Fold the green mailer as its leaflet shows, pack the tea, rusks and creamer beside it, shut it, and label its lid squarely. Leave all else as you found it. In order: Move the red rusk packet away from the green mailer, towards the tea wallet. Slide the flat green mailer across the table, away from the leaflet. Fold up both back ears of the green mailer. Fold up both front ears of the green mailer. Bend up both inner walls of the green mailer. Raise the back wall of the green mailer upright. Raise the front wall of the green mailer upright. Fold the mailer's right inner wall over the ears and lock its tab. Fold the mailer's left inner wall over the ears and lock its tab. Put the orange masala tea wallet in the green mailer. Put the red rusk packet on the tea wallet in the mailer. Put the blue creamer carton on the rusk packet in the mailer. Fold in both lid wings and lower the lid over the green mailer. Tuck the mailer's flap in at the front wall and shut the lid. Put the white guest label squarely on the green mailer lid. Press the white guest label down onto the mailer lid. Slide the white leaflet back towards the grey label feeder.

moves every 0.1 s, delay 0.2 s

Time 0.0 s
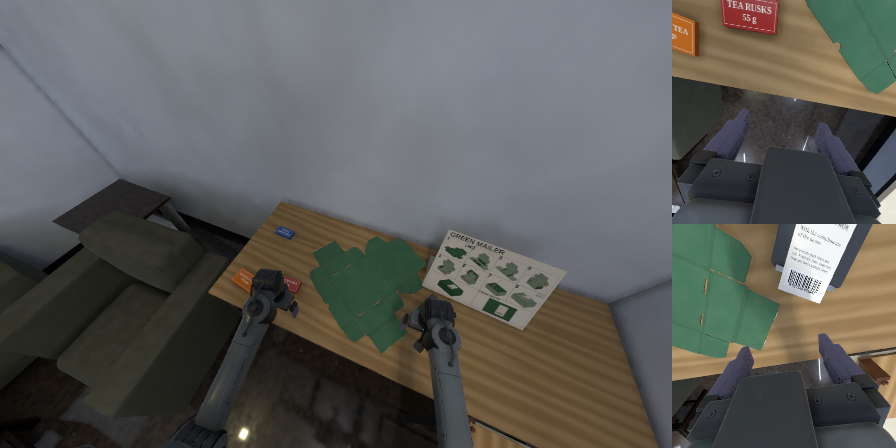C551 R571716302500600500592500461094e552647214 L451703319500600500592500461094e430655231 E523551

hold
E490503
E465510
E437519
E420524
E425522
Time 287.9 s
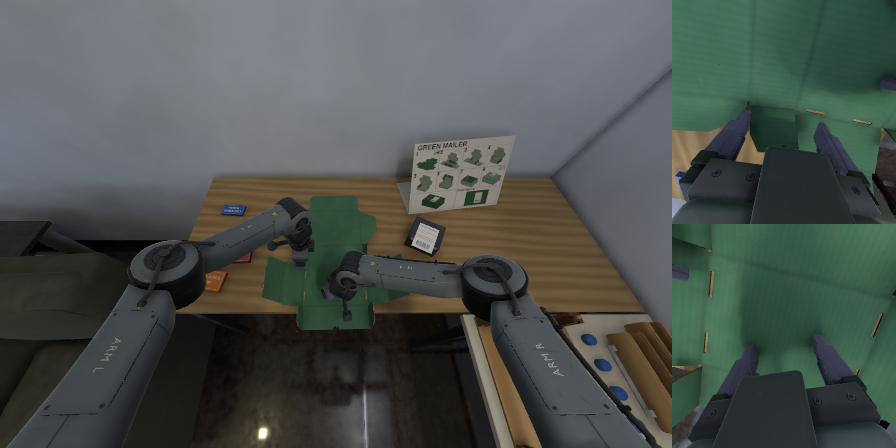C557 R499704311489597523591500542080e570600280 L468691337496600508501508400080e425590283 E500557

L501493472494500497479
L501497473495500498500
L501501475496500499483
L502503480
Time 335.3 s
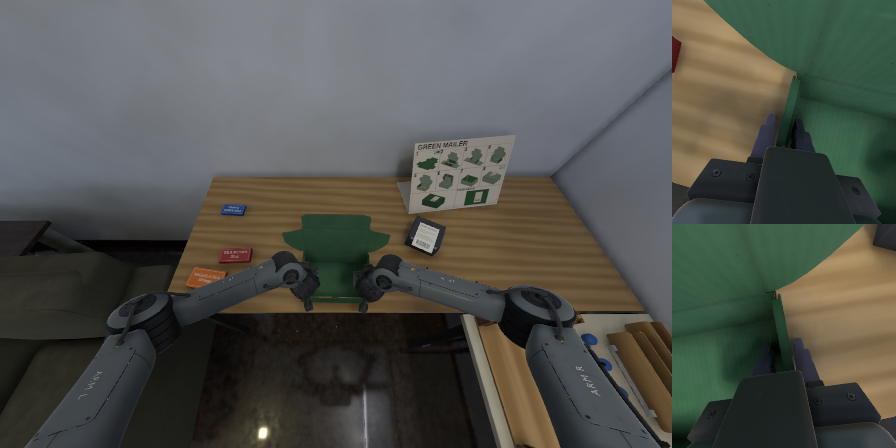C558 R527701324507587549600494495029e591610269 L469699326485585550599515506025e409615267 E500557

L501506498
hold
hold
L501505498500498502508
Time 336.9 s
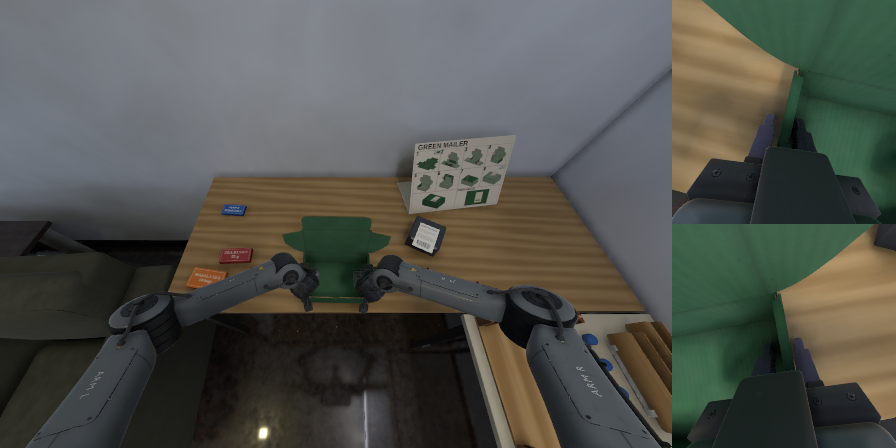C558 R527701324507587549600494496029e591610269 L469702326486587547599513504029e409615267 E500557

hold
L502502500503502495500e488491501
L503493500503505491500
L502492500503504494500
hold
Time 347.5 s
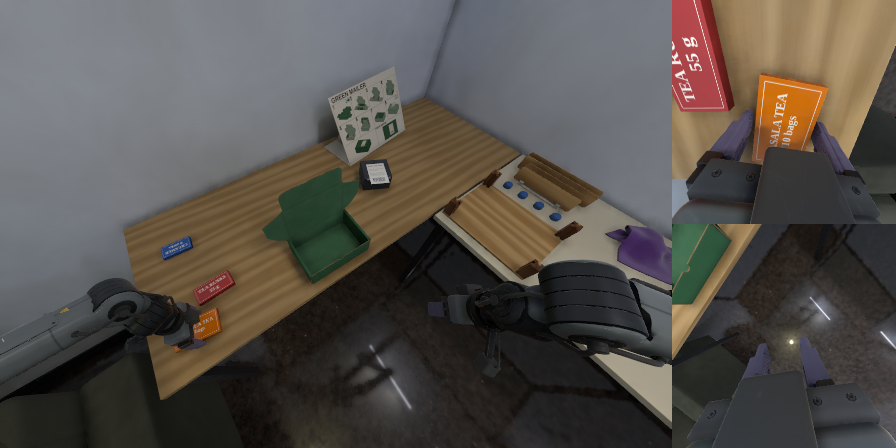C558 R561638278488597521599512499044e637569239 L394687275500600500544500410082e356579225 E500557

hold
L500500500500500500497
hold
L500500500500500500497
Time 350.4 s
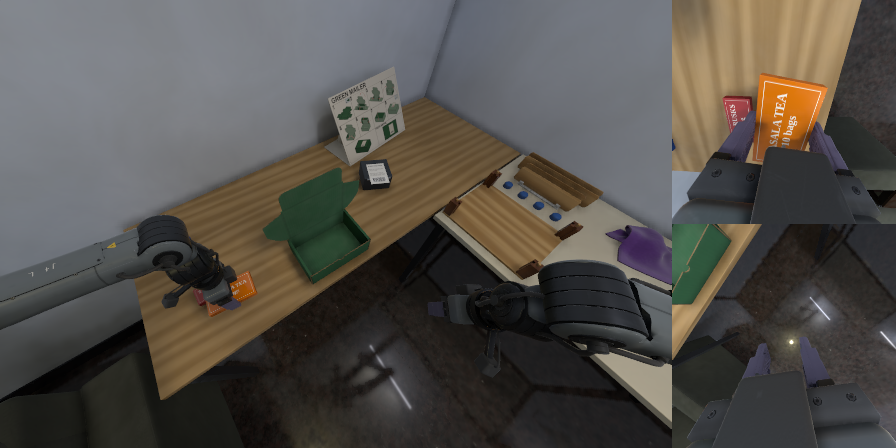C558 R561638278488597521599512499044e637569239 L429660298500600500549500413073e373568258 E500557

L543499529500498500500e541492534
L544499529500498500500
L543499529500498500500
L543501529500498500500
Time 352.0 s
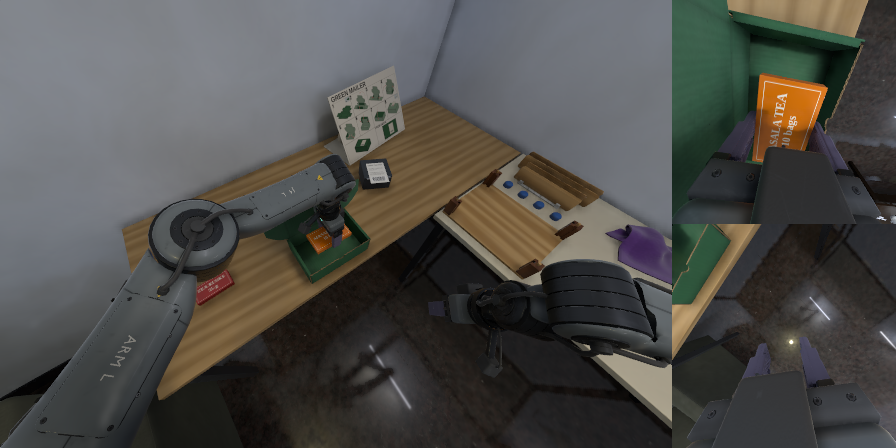C558 R561637278488597521599512499044e637569239 L493661342500600500555500416073e451567286 E500557

L501500500
hold
L500500500
hold
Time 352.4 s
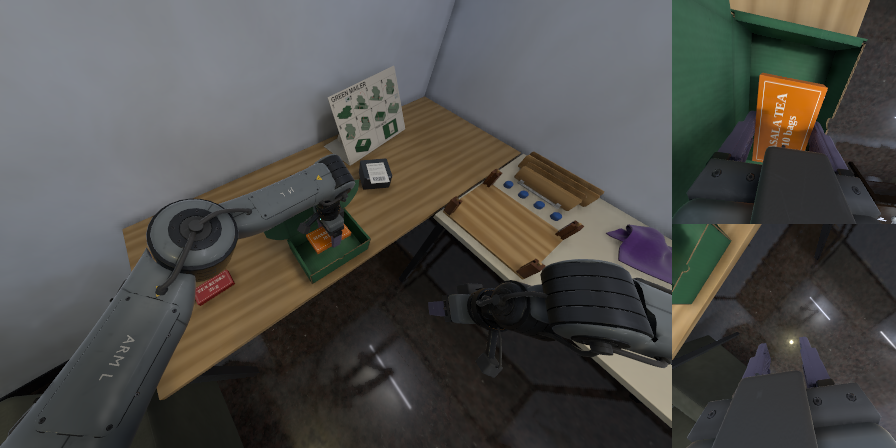C558 R561637278488597521599512499044e637569239 L494661342500600500555500416073e451567286 E500557

L501500500
hold
hold
L500514500
L500529500
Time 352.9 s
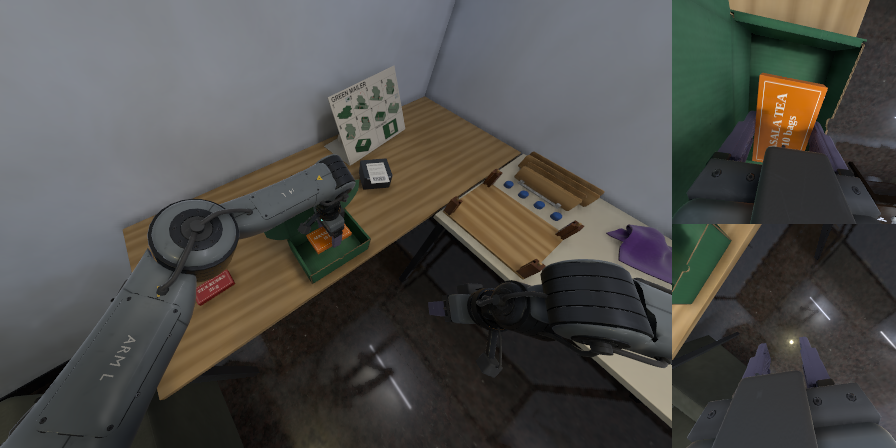C558 R561637278488597521599512499044e637569239 L494661342500600500555500416073e451567286 E500557

L500535499
L500532500
L500529500
L501526500
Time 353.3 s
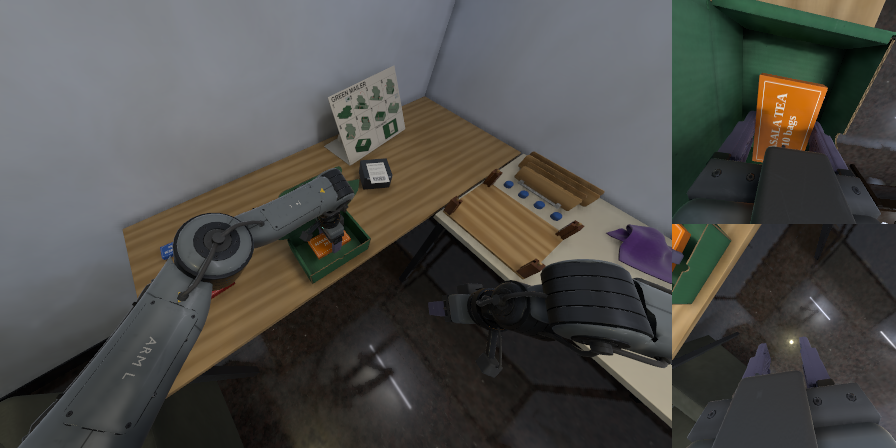C558 R561637278488597521599512499044e637569239 L494674342500600500555500416073e455577285 E500557

L500521500
L500517501500500500516
L500510501
hold
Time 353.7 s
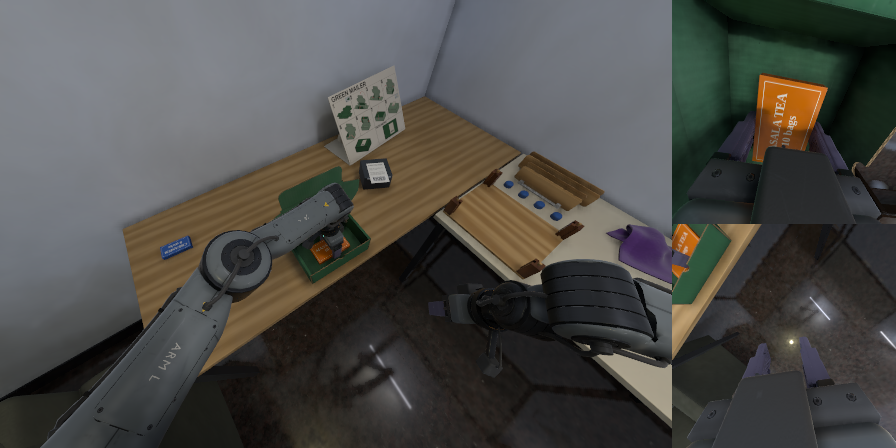C558 R561637278488597521599512499044e637569239 L494684342500600500555500416073e460585283 E500557

hold
hold
hold
hold
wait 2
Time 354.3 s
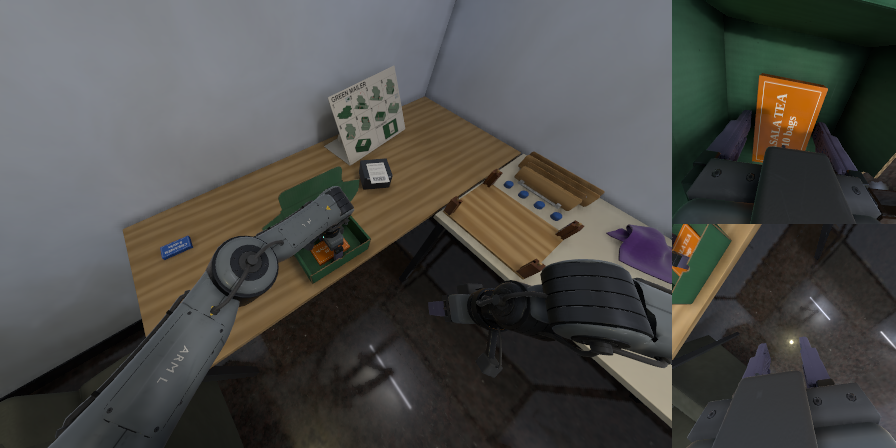C558 R561637278488597521599512499044e637569239 L494685342500600500555500416089e461585282 E500557

L499500500
hold
L499500500
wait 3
L500477500500500500497e488478506
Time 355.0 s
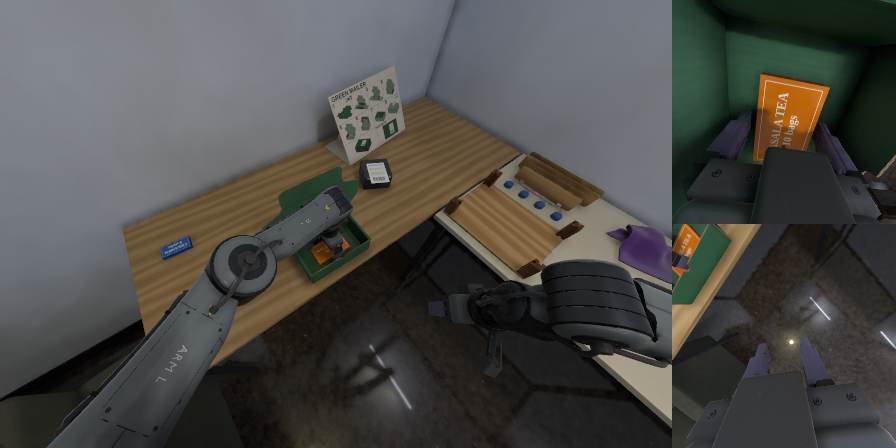C558 R561637278488597521599512499044e637569239 L493685342500600500555500416089e460585282 E500557

L499454499
L495449499
L491456494499500500497
L482467486
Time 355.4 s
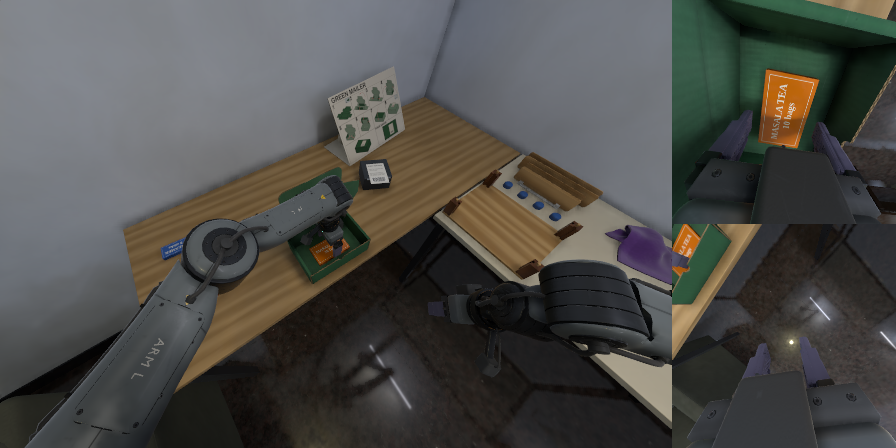C558 R561638279488597521599512499044e637569239 L493671342500600501555501416086e452573286 E500557

L472479479
L462489474
L457494471e439487494
L456497469e443491490
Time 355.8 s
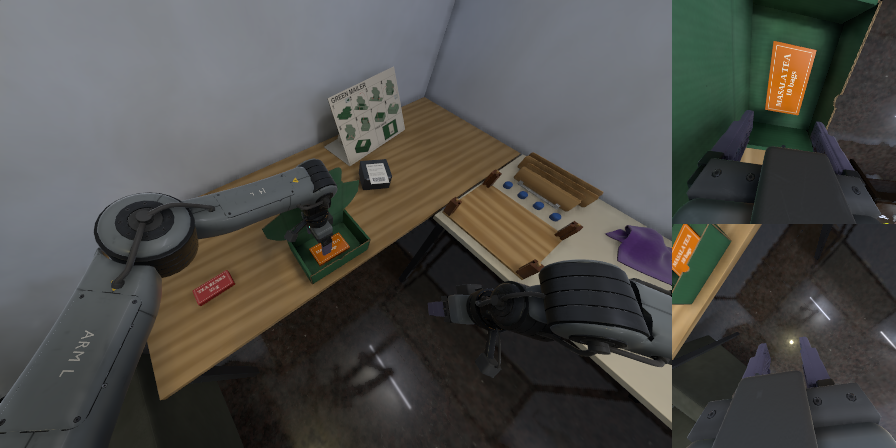C558 R561638279488597521599512499044e637569239 L481660334500600500555500416083e430564287 E500557

L457498469500499500500e445495486
L457500470e449496483
L455499471499499500500e453494480
L454499476499499500500
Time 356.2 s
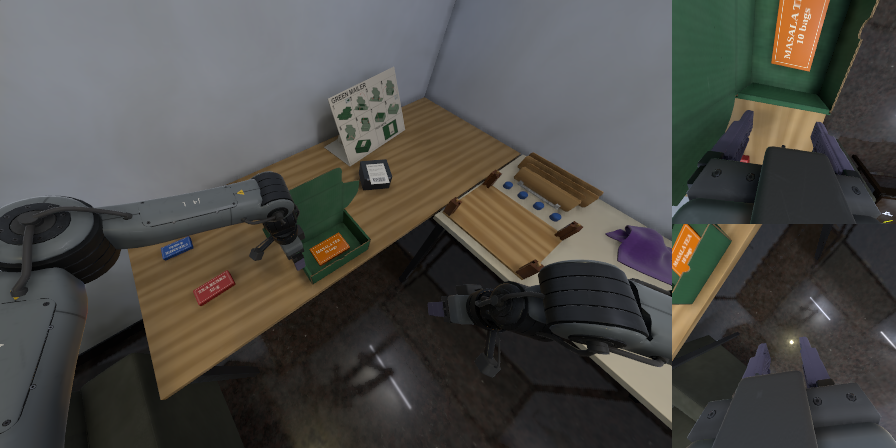C558 R561638278488597521599512499044e637569239 L461659320500600501556501417083e406561281 E500557

L452501481499499500500
L450501486499499500500
L448502491500499500500
L448505494500499500500e470500474
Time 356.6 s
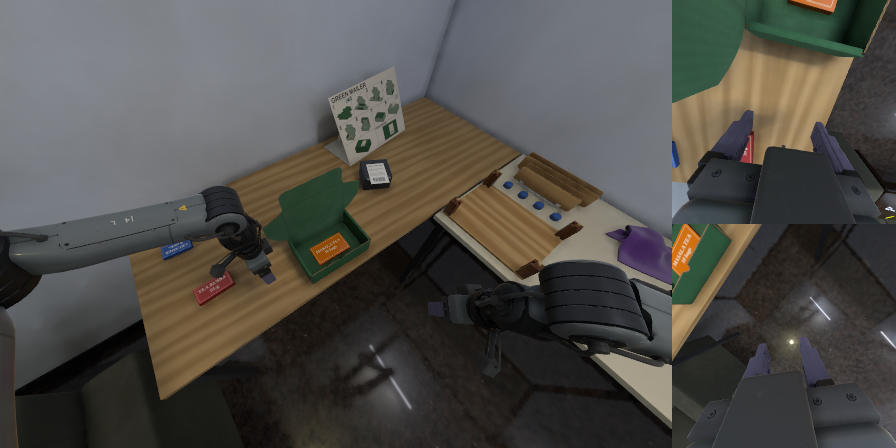C558 R561638278488597521599512499044e637569239 L440659311500600500557500418083e386560270 E500557

L448508495e473500474
L449510496500499500500e475504474
L449513495500498500500e479506476
L449515495
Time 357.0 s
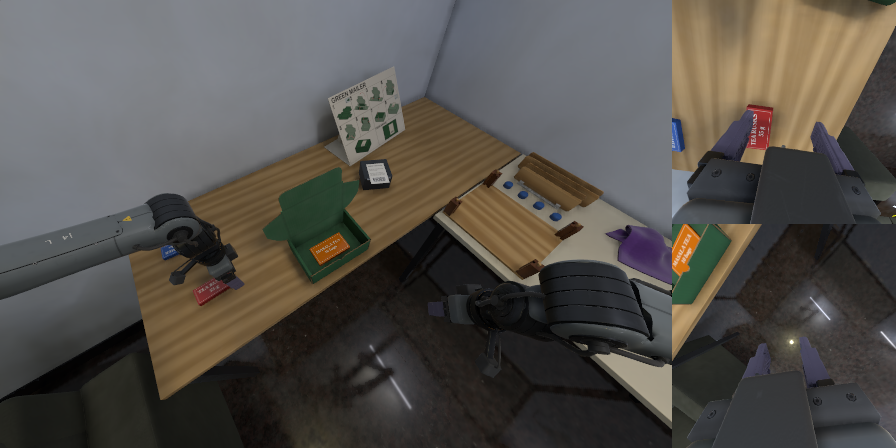C558 R561637278488597521599512499044e637569239 L416662309500600500558500419083e373561258 E500557

L452515496500499501500
L471509497
L491503499
hold
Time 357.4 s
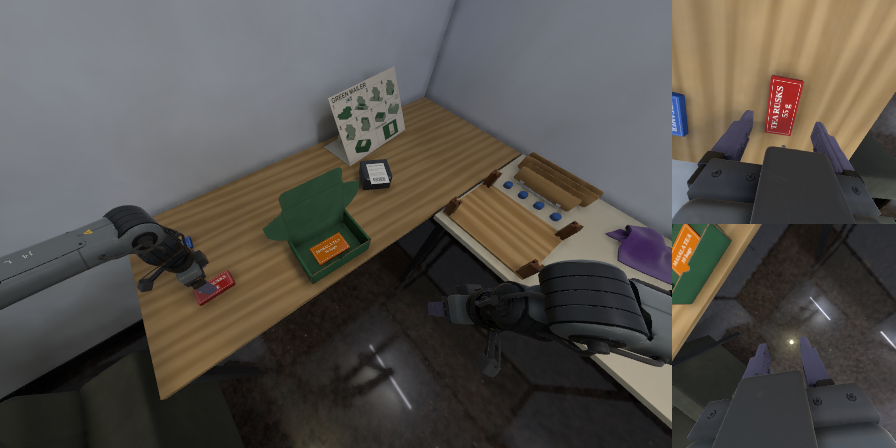C558 R561638278488597521599512499044e637569239 L397668307500600500560500420083e367564250 E500557

hold
hold
hold
L501515500
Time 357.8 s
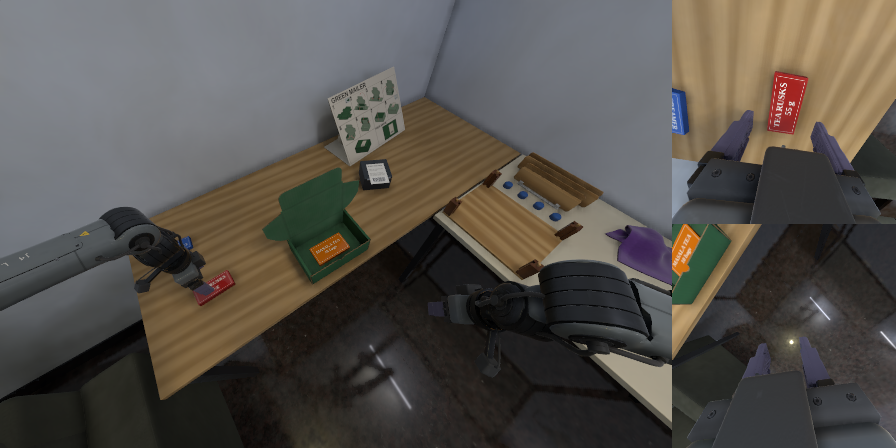C558 R561638278488597521599512499044e637569239 L397668307500600500560500420083e367564250 E500557

L502530500
L502532499500499500500
L501528500
L500524500
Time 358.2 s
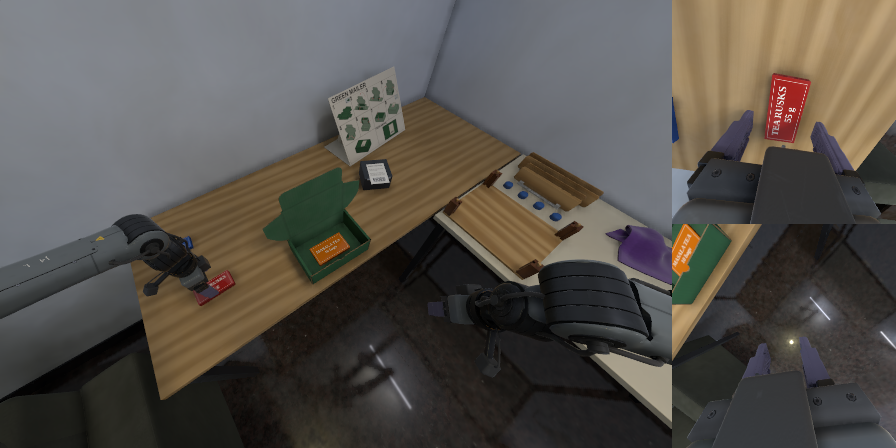C558 R561638278488597521599512499044e637569239 L398678307500600500560500420083e368569253 E500557

L500520500e502513501
L500512500
hold
hold
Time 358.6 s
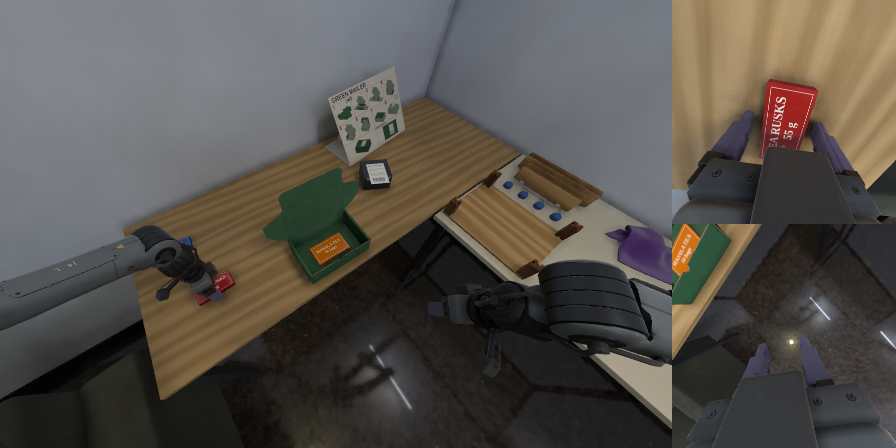C558 R561638278488597521599512499044e637569239 L398687307500600500560500420083e370574254 E500557

L500499501500500500497
L500500500
hold
hold
hold
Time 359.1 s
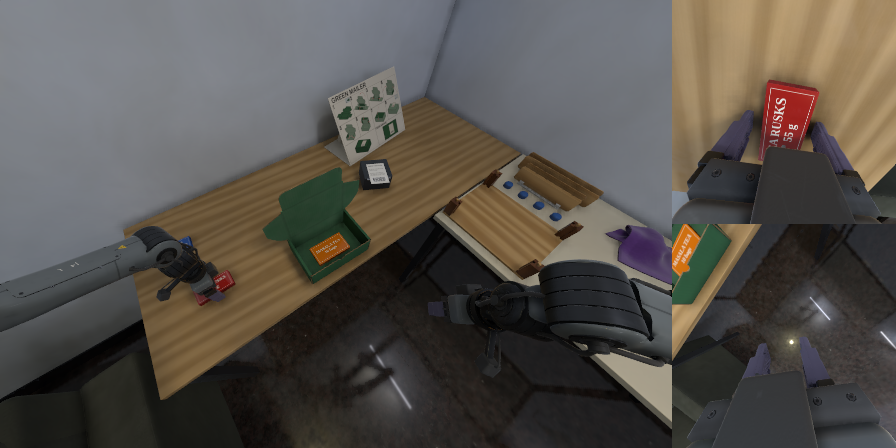C558 R561638278488597521599512499044e637569239 L398686307500600500560500420083e370574254 E500557

L500500500500500500497
hold
L500500500500500500497
hold
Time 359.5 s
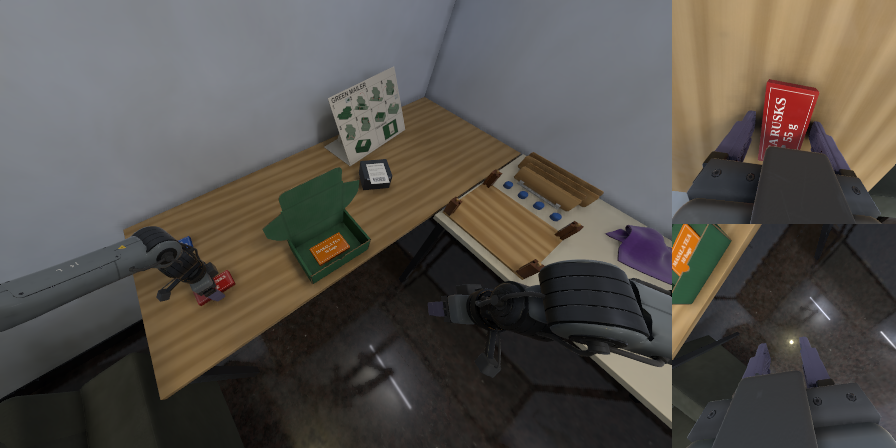C558 R561638278488597521599512499044e637569239 L398687307500600500560500420077e370574254 E500557

L500500500500500499497
hold
L500500500500500500497
hold
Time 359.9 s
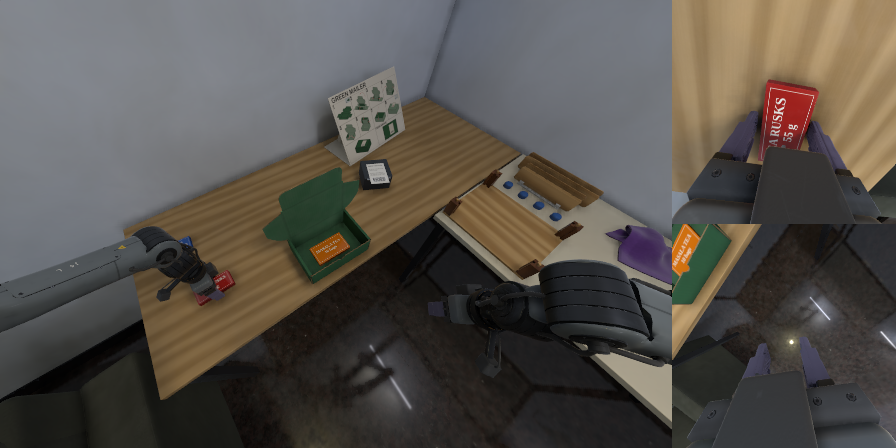C558 R561638278488597521599512499044e637569239 L398687307500600500560500420071e370574254 E500557

L500500500500500500497
hold
L500500500500500500497
hold
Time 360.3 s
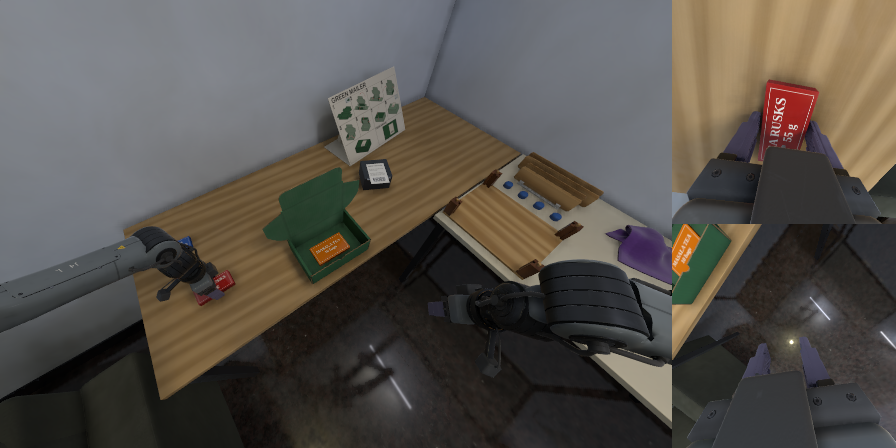C558 R561638278488597521599512499044e637569239 L398687307500600500560500420065e370574254 E500557

L500500500500500500497
hold
L500500500500500500497
hold
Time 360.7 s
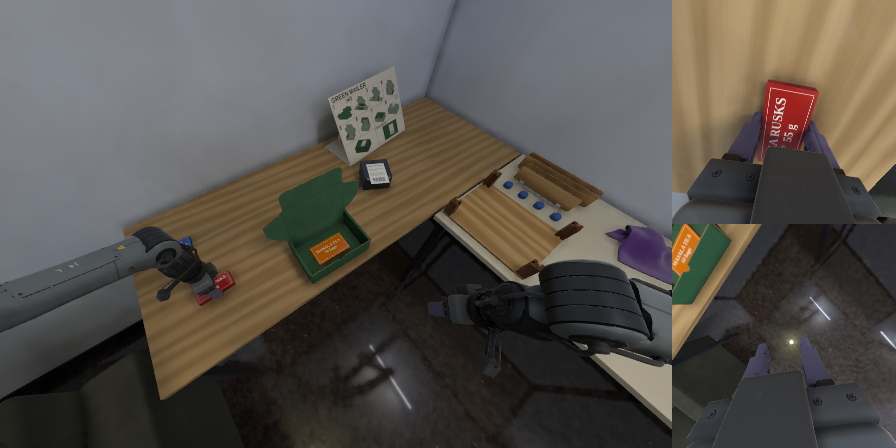C558 R561638278488597521599512499044e637569239 L398687307500600500560500420059e370574254 E500557

L500500500500500500497
hold
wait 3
L501482500
L504465501
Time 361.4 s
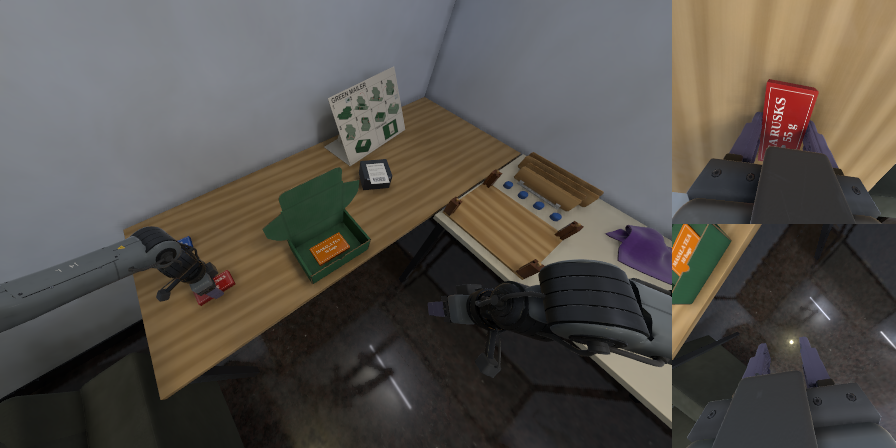C558 R561638278488597521599512499044e637569239 L398687307500600500560500420057e370574254 E500557

L510461502
L519466502500501500500
L529471503e507486509
L538475504
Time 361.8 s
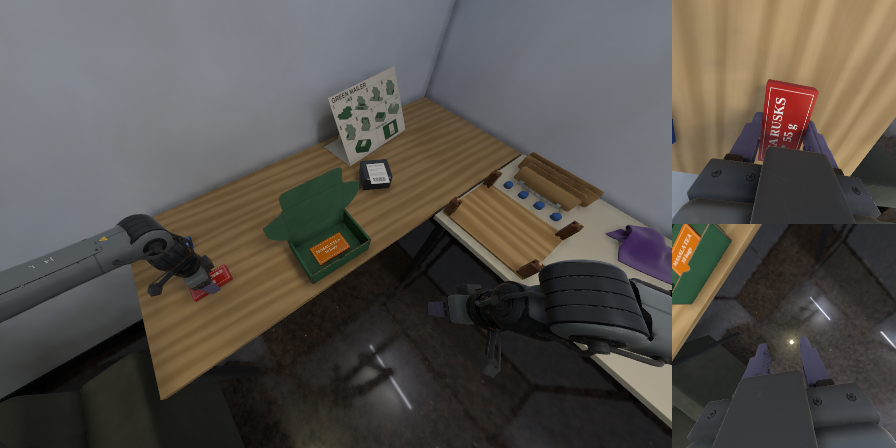C558 R561638278488597521599512499044e637569239 L402671307500600500560500420057e368568252 E500557

L543479504500501500500
L547483504
L549487504499501500500
L550491505499502500500e528494527
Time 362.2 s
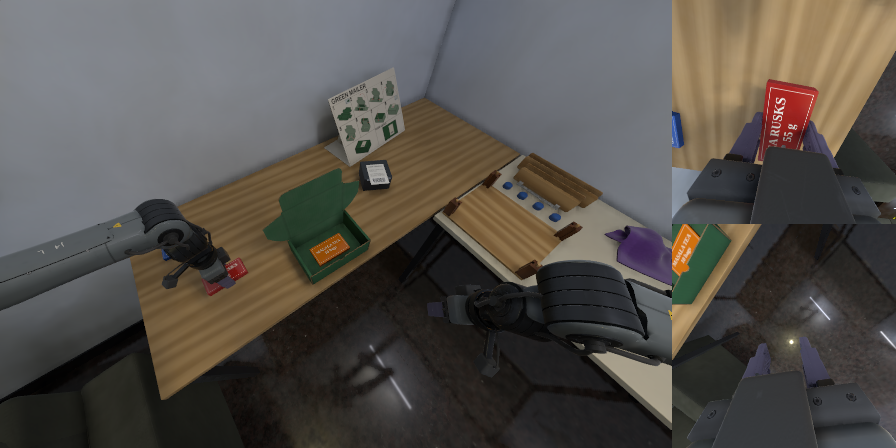C558 R561639278488597521599512499044e637570239 L421662309500600501559500419057e375565260 E500557

L550495507e531495527
L549497508500501500500e533499526
L548499512e538499526
L547500518500501500500e542492525
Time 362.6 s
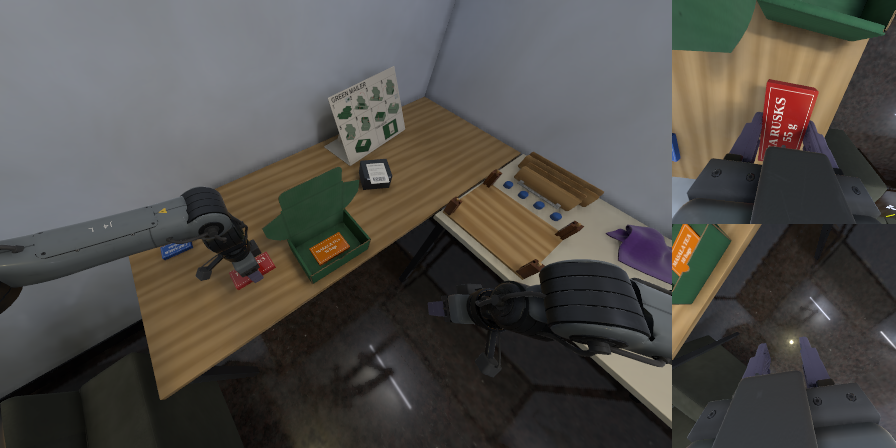C558 R561637279488597521599512499044e637569239 L443658312500600500557500418057e389562272 E500557

L545500523e546493523
L543501527500502500500e547498520
L542502528
L542502529
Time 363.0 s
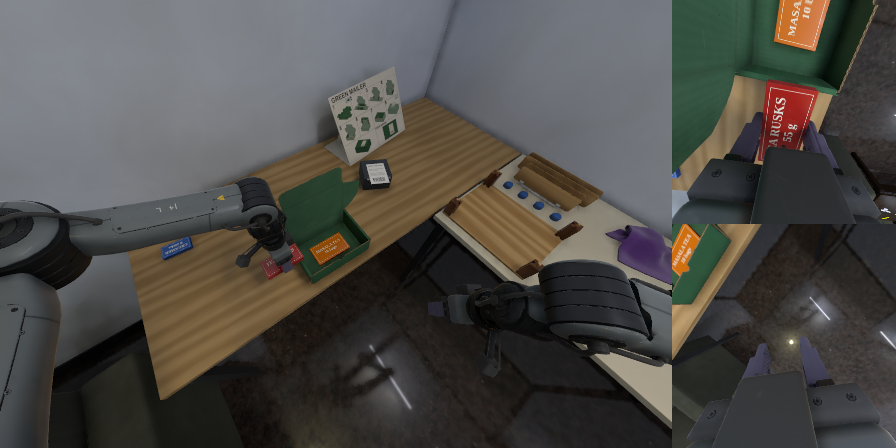C558 R561638278488597521599512499044e637569239 L464659322500600500556500417057e409561282 E500557

L542503530
L542504530501501499500
L542505529
L539504527
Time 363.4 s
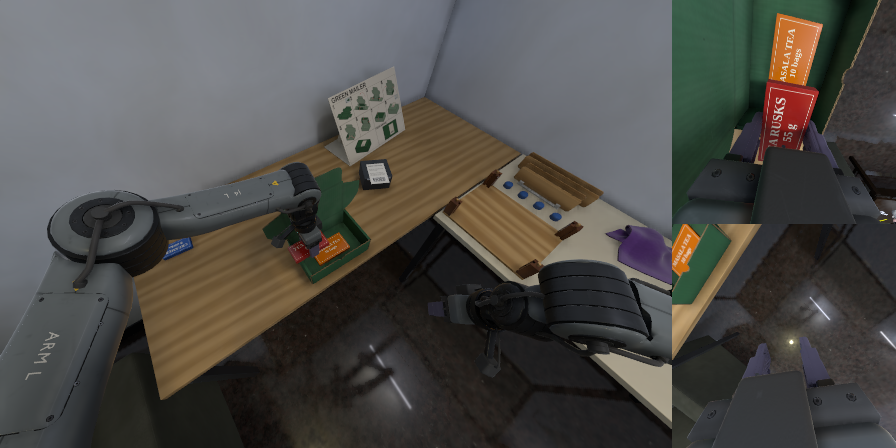C558 R561638279488597521599512499044e637569239 L483660335500600499555499416057e433565287 E500557

L524502517
L507500506
hold
hold
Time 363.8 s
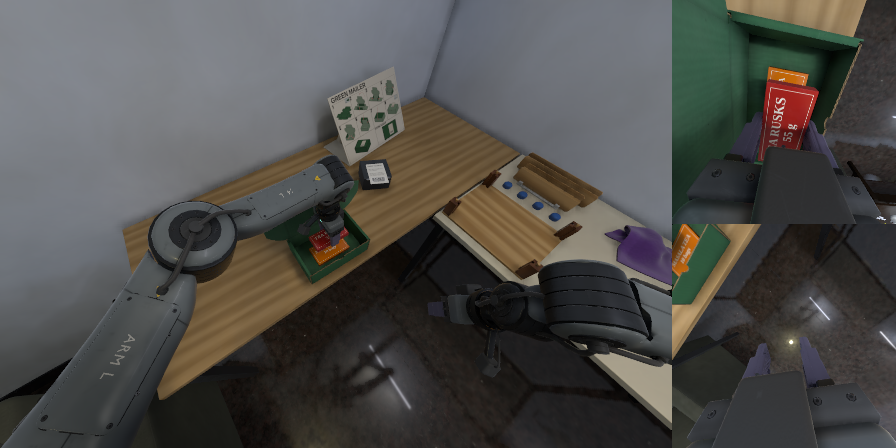C558 R561638278488597521599512499044e637569239 L494662342501600500554499416057e451569286 E500557

hold
hold
L500500501
L501499501
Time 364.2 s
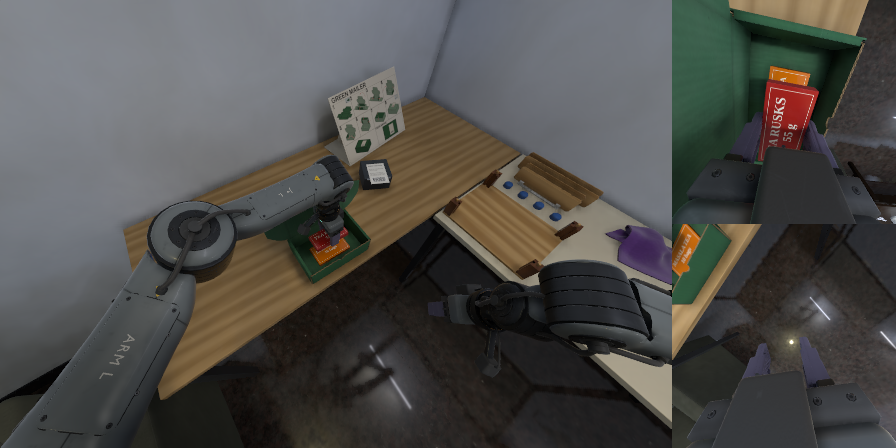C558 R561638278488597521599512499044e637569239 L494662342501600500555500416057e450568286 E500557

hold
L500500500
hold
hold
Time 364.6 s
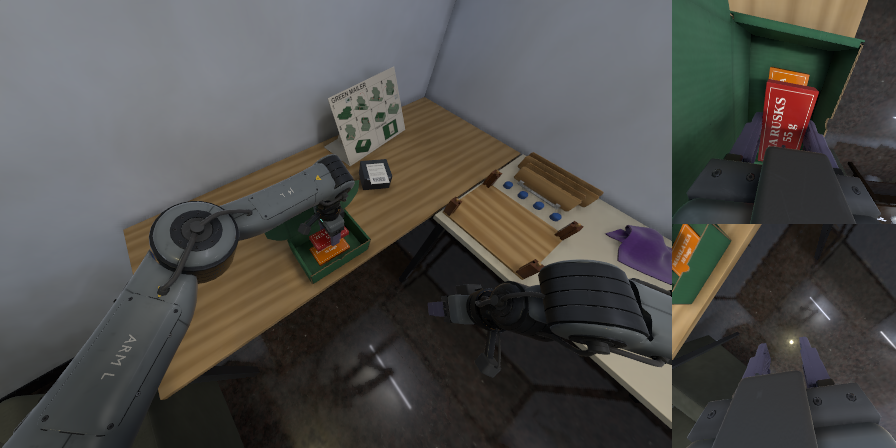C558 R561638278488597521599512499044e637569239 L494661342501600500555500416057e451568286 E500557

L500517500
L500533500
L501536499
L501532500
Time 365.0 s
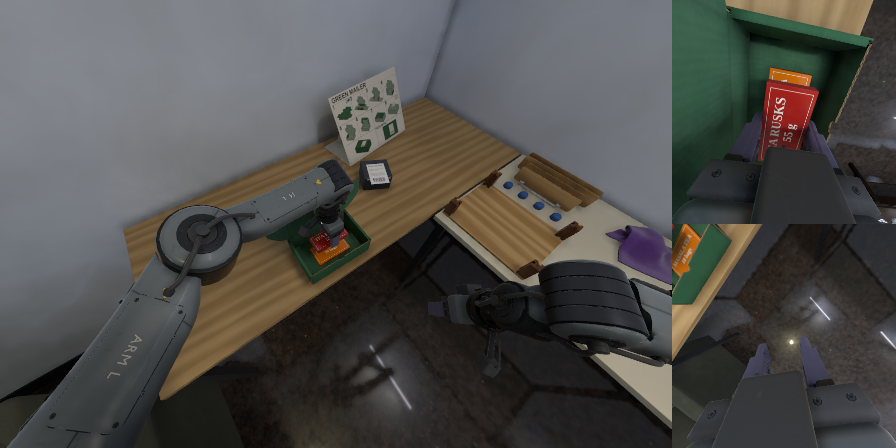C558 R561638278488597521599512499044e637569239 L494669342501600500555500416057e453574286 E500557

L500527500
L501521500500500501517
L500511500
L501503500
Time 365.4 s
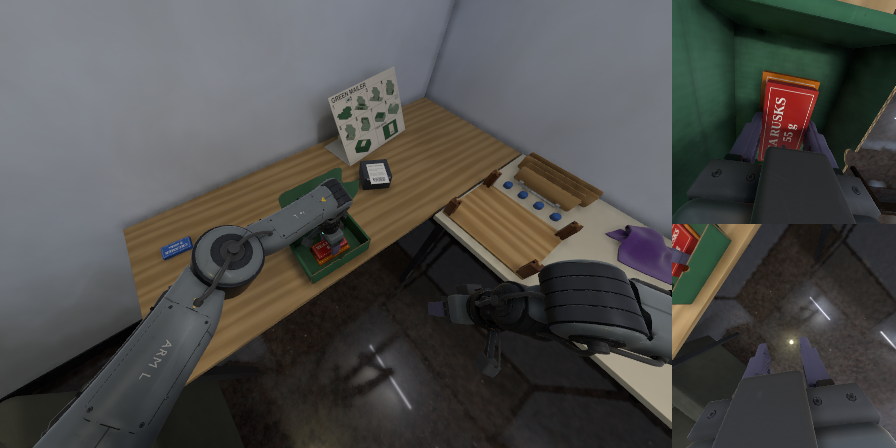C558 R561638278488597521599512499044e637569239 L494681342500600500555500416057e459583283 E500557

hold
hold
L500500500
hold
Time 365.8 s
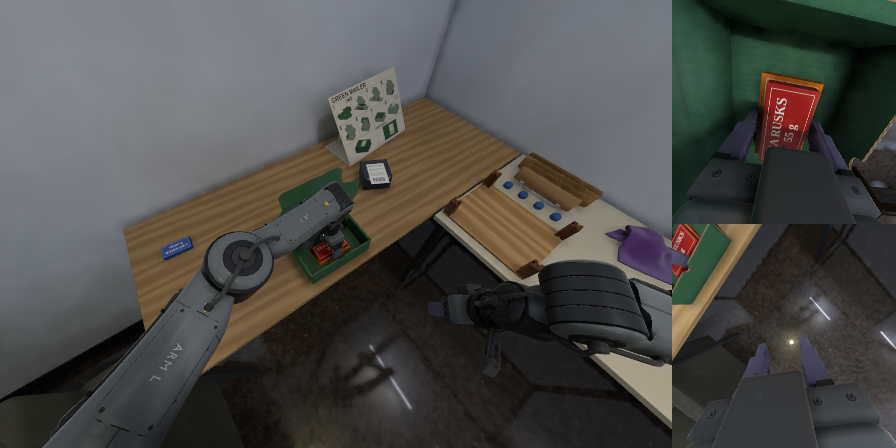C558 R561638278488597521599512499044e637569239 L494682342500600500555500416074e459583283 E500557

hold
hold
hold
L499500500
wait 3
L500478499500500499497e485479508
L498456499
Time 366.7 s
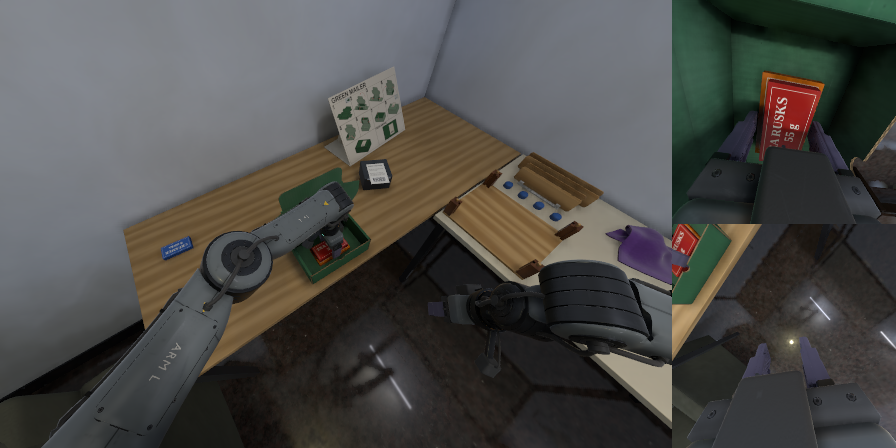C558 R561638278488597521599512499044e637569239 L494682342500600500555500416074e459583283 E500557

L491453497
L486463490
L476475481
L467485476
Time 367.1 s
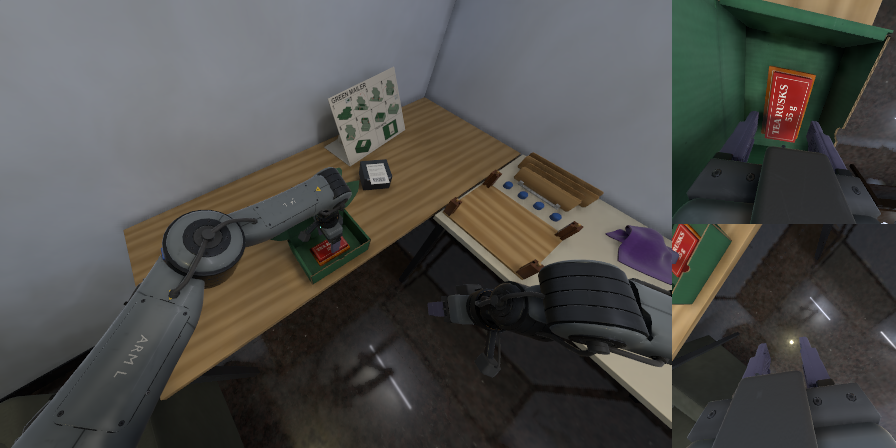C558 R561638279488597521599512499044e637569239 L491666341500600500555500416071e445569287 E500557

L460492473500500501500e446485496
L458496471
L457498469500500500500
L457499470
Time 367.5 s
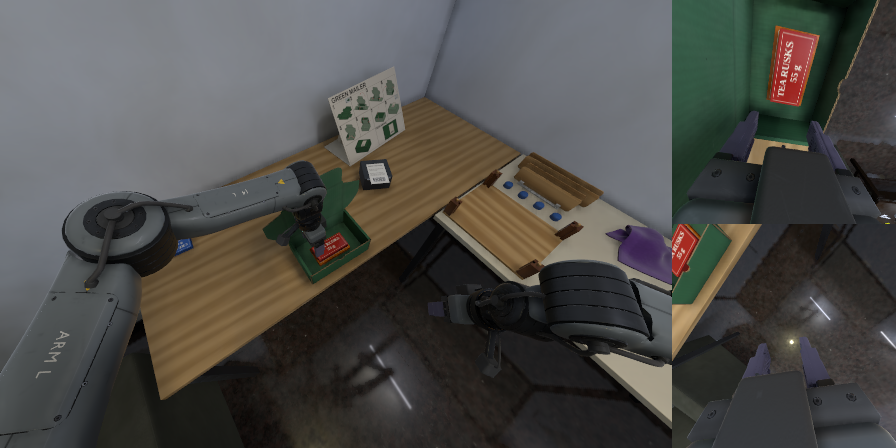C558 R561637278488597521599512499044e637569239 L476659330499600501555501416071e421562286 E500557

L456499474500501501500
L456499478501501501500e458495481
L455499486501500501500e462494480
L453500494501500501500e467496480
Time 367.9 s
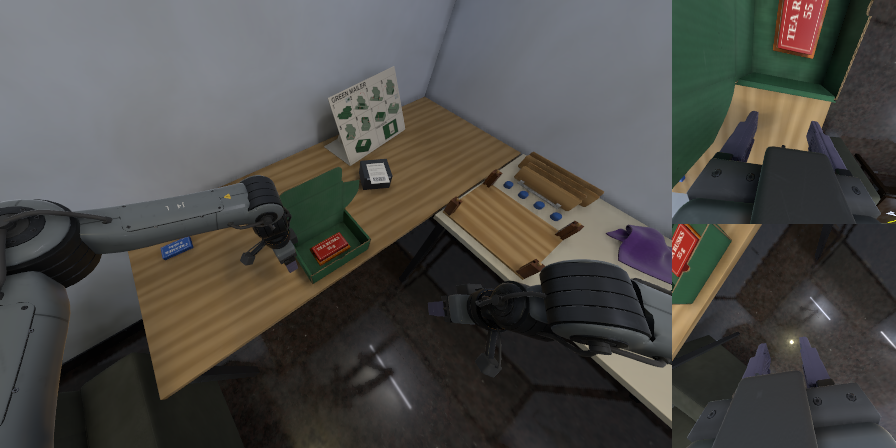C558 R561637278488597521599512499044e637569239 L456658318499600502554502416071e399560278 E500557

L452500503501501501500e470498480
L451501510501501501500e477499483
L450501515501501501500
L450501517502501501500
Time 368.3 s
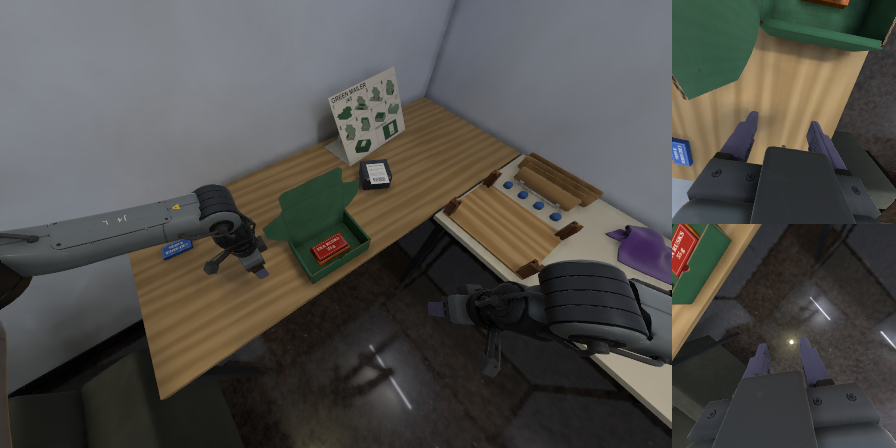C558 R561638278488597521599512499044e637569239 L435659317498600504553505416071e385559269 E500557

L450502517502500501500
L450502517502500502500
L450503517e492500492
L450504517502501501500e494500494
